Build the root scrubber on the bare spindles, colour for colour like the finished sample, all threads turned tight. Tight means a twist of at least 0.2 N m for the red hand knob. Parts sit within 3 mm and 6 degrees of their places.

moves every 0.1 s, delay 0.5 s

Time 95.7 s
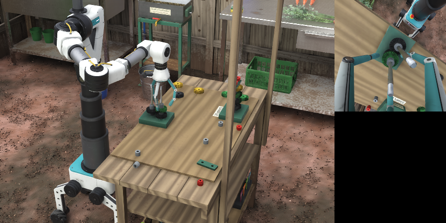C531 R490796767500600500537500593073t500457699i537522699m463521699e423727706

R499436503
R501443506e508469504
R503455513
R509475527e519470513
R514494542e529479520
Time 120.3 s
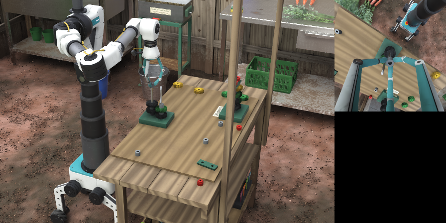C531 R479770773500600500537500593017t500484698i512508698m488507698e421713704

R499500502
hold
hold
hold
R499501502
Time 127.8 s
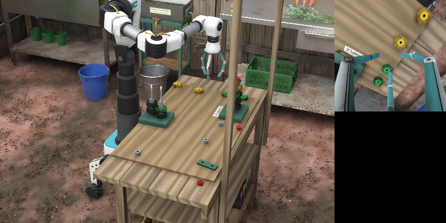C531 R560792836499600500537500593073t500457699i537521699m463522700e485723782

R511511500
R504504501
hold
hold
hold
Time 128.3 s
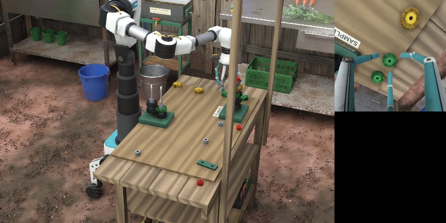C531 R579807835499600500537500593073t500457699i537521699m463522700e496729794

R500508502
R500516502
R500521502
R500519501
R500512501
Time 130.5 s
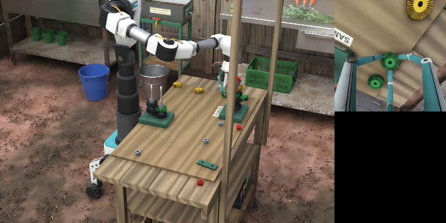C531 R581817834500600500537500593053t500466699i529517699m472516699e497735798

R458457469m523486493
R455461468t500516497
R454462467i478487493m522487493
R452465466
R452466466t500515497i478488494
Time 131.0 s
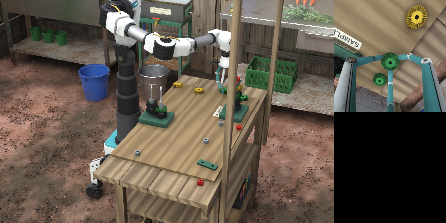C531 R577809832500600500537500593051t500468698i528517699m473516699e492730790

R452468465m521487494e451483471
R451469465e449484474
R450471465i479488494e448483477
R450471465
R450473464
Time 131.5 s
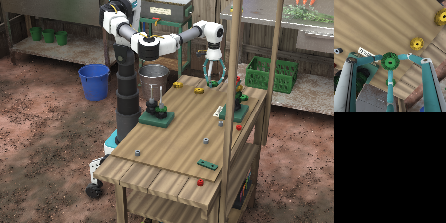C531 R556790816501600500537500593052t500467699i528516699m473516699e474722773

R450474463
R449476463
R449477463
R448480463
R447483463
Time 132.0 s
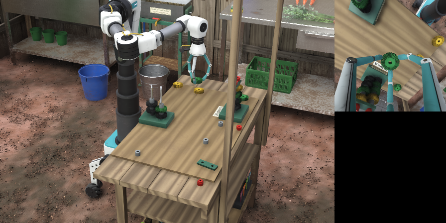C531 R534777800501600500537500593052t500467699i528516699m473516699e451715762

R448488463
R451493465
R460500472
R472503480
R485503490
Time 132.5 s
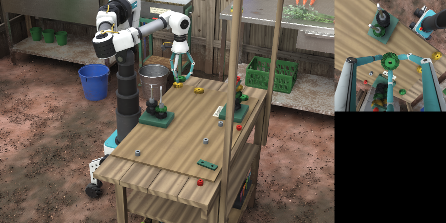C531 R512767783501600500537500593052t500467699i528516699m473516699e425711758

R494501497
hold
Rm522488493
hold
hold
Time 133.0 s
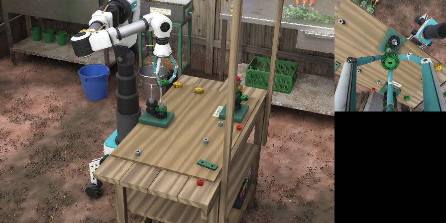C531 R492765769501600500537499593052t500467699i528516699m473516699e402711760

R501500502
R501502502
R501504502
R500505502
R499505502
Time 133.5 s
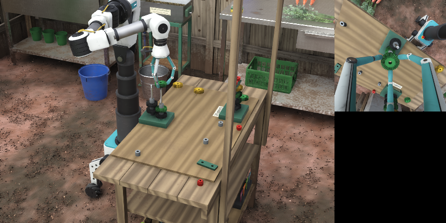C531 R490766767500600500537500593052t500467699i528516699m473516699e400711760

R499505502
R499505502
R500506502
R500506501
R500506501
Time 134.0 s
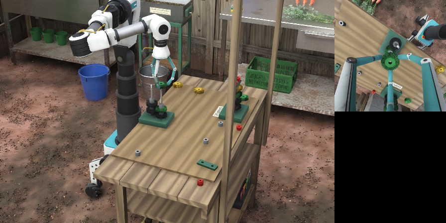C531 R491768768500600500537500593052t500467699i528516699m473516699e401711760

R499505501
R499505502
R499504502i478489494
hold
hold
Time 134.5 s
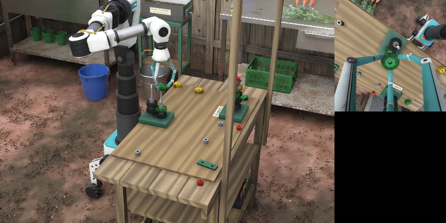C531 R491770768500600500537500593052t500467699i528516699m473516699e400711760

hold
R500510502
R500523502
R500536502
R500541502
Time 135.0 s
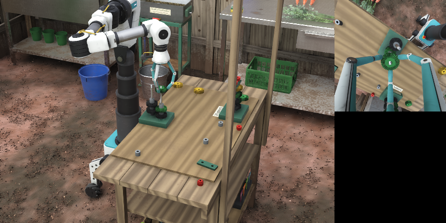C531 R490773768500600500537500593052t500467699i528517699m473516699e400712761

R500537502
R500528502
R500515502
hold
hold
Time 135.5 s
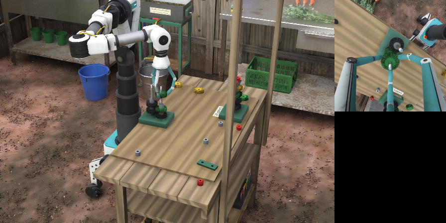C531 R491782768500600500537500593052t500467699i528516699m473516699e399713761

R499499502
hold
Rt500511498i483491496m516490496
Rt500504499i494497499m506497499
R500497501t500499500i501500500m500501500
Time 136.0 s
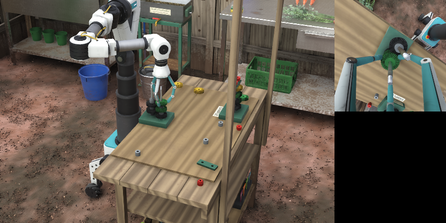C531 R491792768500600500537500593052t500467699i528516699m473516699e399715761

R500490501t500499500i501501500m499501500
R500479501t500498500i501501500m499501500
R500463502t500498500i501501500m498501500
R499449502t500495500i505503500m494503500
R499441502e501489499
R500440500e505489498
R506451496e511491497
R513466489t500499500m499500500e517496496
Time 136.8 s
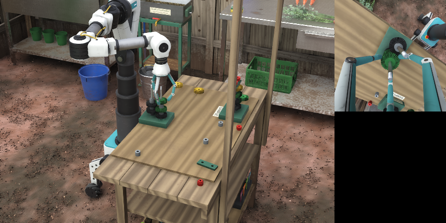C531 R491788768500600500537500593057t500464699i530518699m471518699e399714761

R525485477t500499501e525499495
R536501468e531502494
R542515462e536505496
R543523461e537508497
R541528462e538507498
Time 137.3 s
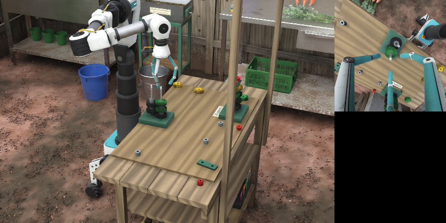C531 R492765767501600500537500593067t500460699i535520699m466520699e401710760

R540531463e537510500
R539534464e540510501
R539536465
R537538466
R537539466
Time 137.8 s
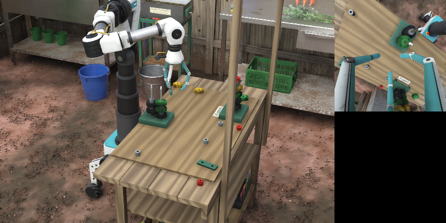C531 R508768751500600501537499593068t500459700i535520699m465520699e416711758

R535541467
R534543469
R532544471
R529543474
R522535480
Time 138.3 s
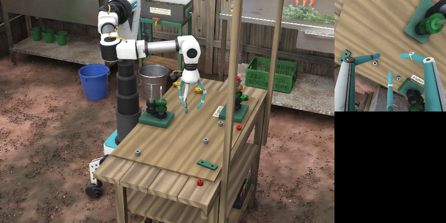C531 R525784735499600501537499593068t500459700i535520699m465520699e435716759

R514526487
R507513494
hold
hold
hold
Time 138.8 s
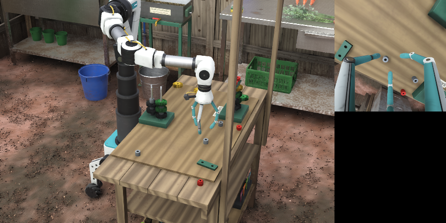C531 R540803721500600501537499593068t500459700i535520699m465520699e457723765

hold
hold
hold
R498498502
hold
hold
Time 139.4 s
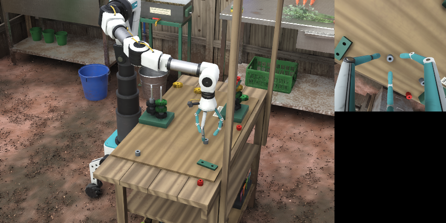C531 R543809718500600500537500593068t500459700i535520699m465520699e465726769

hold
R499503502t500503500i498499500m502499500
R498509502t500509500i493496500m507496500
R498513502t500512500i490494501m510494501
R499514502t500511500i490494500m510494500
R499513503t500509498i490494498m511494498
R499512503t500502500i499499500m502499500
Ri500500501
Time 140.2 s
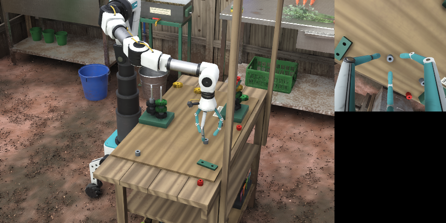C531 R543809718500600500537500593068t500460700i535520699m465520699e465726769

R499502502i502501501
Rm499500500
hold
hold
R498498502t500506500i495497500m505497500
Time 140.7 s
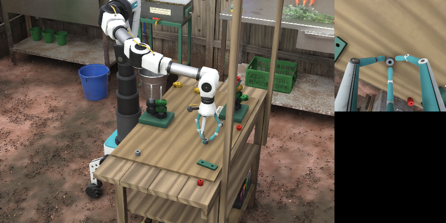C531 R543815718500600500537500593036t500475699i521512698m479512698e466729770

Rt500512500i490494500m510495500
Rt500508498i490494497m510494497
Rt500501500i499500500m501500500
Rt500501500i499500500m501500500
Rt500512497i487493496m514492496
Rt500524491i472483487m529483487
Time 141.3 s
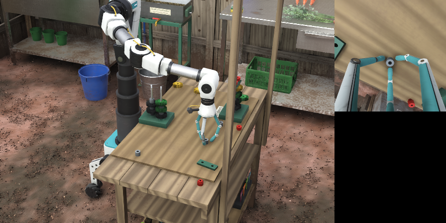C531 R543816718500600500537500593034t500477700i520512699m479512699e466730770

Rt500530487i463479481m537478481
R497493504t500526490i468481484m532481484
R494483507t500523491i470482485m530482485e491491494
R487471513t500521492i472482486m529482486
R478459521i473483487m528483486
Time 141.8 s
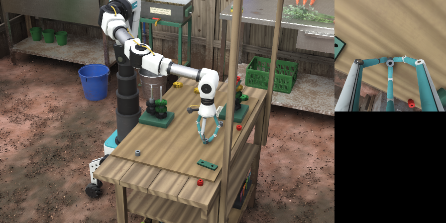C531 R543816718500600500537500593020t500484699i514508699m486509699e466730770

R471453528t500520493m528483487
R466451532m527483487
R464451534
R463453536
R462454537t500519493i474484488m527484487
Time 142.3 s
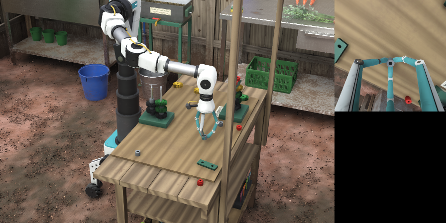C531 R540810720500600500537500593017t500486698i513508698m487508698e461727767

R461455538e457483494
R460456538
R459458539
R458461540
R458463541
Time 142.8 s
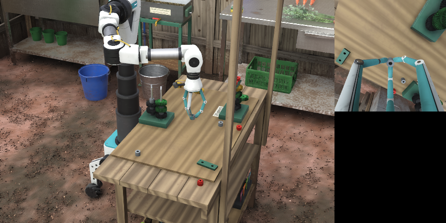C531 R527792732501600499537501593017t500486698i513508698m487508698e438720759

R457468541
R457474542
R461483537
R470494530
R481501519
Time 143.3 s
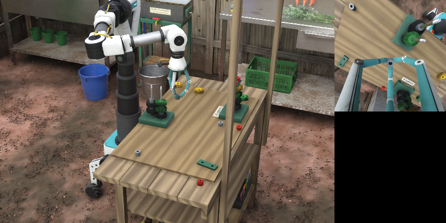C531 R510774749501600499537501593017t500486698i513508698m487508698e418713758

R491503511
hold
R499499502
hold
hold
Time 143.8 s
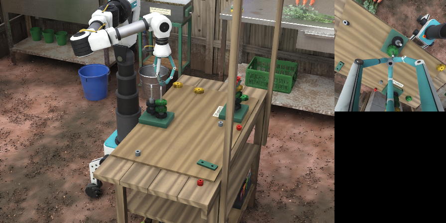C531 R491764766501600499537501593017t500486698i513508698m487508698e402710760

hold
hold
R500499501
hold
R500499501
hold
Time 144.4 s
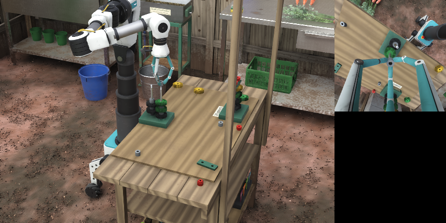C531 R490765768500600500537500593017t500486698i513508698m487508698e400710760

hold
R500499502
R500501502
R500502502
R500504501t500518494i473485488
R499505501
R499506502
R499506502
R499506502
R500506502i474485488m527485487
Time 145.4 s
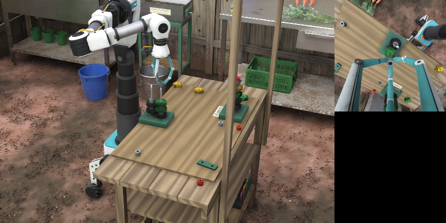C531 R490766768500600500537500593017t500486698i513508698m487508698e401710760

R500506502t500518494
R500505501
R499505501
R499505501
hold
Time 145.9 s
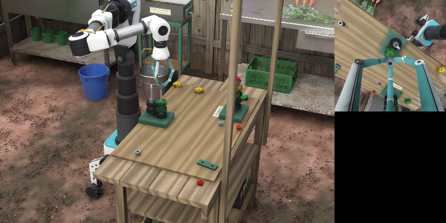C531 R490769767500600500537500593017t500486698i513508698m487508698e400711760

R500501502
hold
hold
hold
R500508502
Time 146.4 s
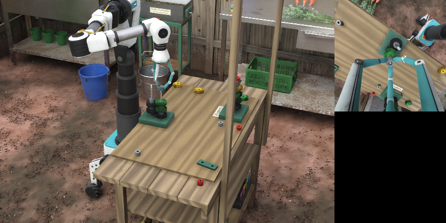C531 R490772767500600500537500593017t500485698i513508698m487508698e400711761

R500518502
R499528502
R499532502
R499529502
R499521502
R499511502
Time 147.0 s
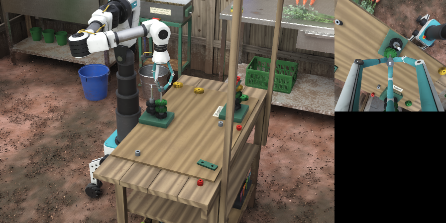C531 R490773767500600500537500593017t500485698i513508698m487508698e400712761

hold
R500500502
hold
hold
Rt500509497i487493495m513492495
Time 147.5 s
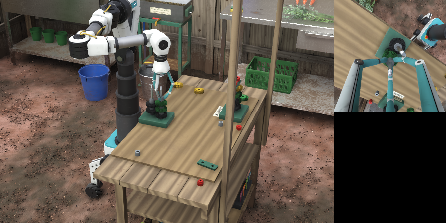C531 R490786768500600500537500593017t500485698i513508698m487508698e399714761

R500498501t500501500i500500501m500500501
Rt500499500i501500500m499501500
Rt500499500i501501500m499501500
Rt500498499i501501499m499501499
Rt500498500i502501500m498501500
R499498502t500491500i508504500m492504500
Rt500485501i513507501m487507501
Rt500482501i516509501m484509501
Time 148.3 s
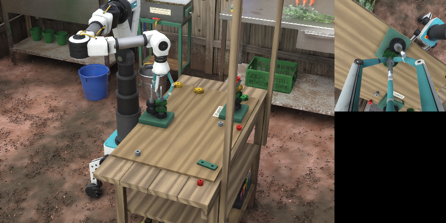C531 R490787768500600500537500593020t500484699i514509699m486509699e399714761

Rt500483501i515509501m485508501
Rm490505500
hold
hold
hold
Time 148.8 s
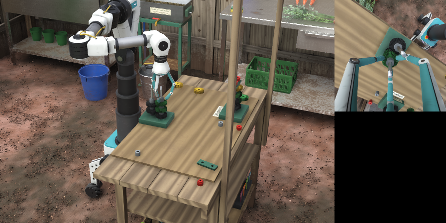C531 R490787768500600500537500593046t500470699i525515699m475515699e399714761

R500494501
R500485501
R500470502
R499454502
R500446503
R501447503
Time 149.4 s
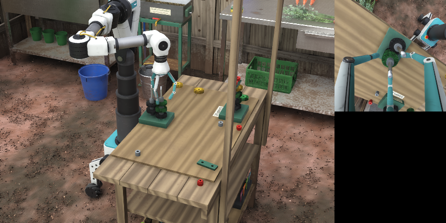C531 R490787768500600500537500593074t500457700i537522700m462522700e399714761

R511457507
R525468514
R541480523
R552488529e557494494
R557495532e561493498
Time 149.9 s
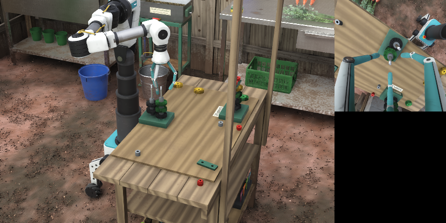C531 R490771768501600500537500593074t500457700i537522700m462522700e399712761

R559498533e560494501
R559502534
R559505533
R559507533
R558509533
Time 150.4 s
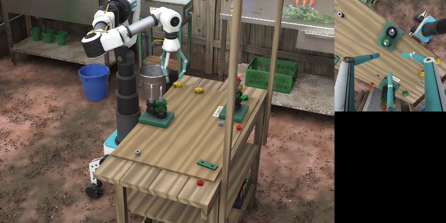C531 R503760774500600500537500593074t500457700i537522700m462522700e416711758

R558510532
R557512532
R557514532e553504525
R556516532e552502528
R556517532
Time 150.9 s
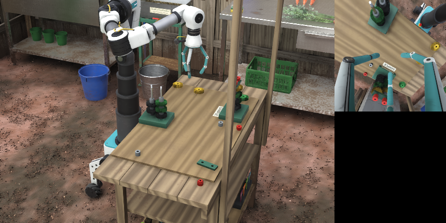C531 R532762789499600500537500593074t500457700i537522700m462522700e445710761

R556519531
R555522531
R554525530
R552529530
R551532529
